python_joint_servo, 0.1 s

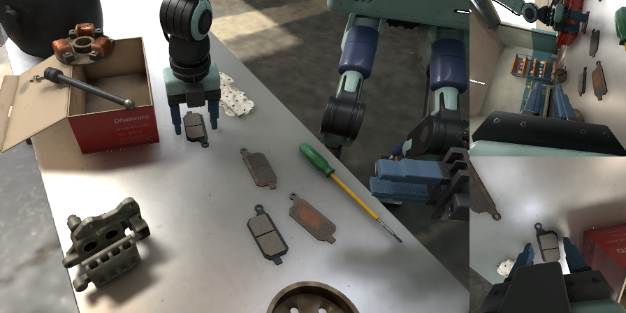R joints 25 43 -7 98 -19 19 -43, 300 -388 24, 0 0 -100, 48 -88 0, 60. L joints 24 80 37 67 45 54 -54, 448 -60 139, 15 -99 0, 0 0 -100, 26. Torso joints 76. Camera 810 -172 529, -65 -17 -74, -27 96 1
right.servo_j([0.434, 0.747, -0.114, 1.715, -0.337, 0.326, -0.743])
right.gripper.move(0.060)
left.servo_j([0.416, 1.388, 0.650, 1.174, 0.793, 0.939, -0.943])
left.gripper.move(0.026)
torso.move(0.076)

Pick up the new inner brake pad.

right.servo_j([0.438, 0.776, -0.117, 1.700, -0.339, 0.309, -0.741])
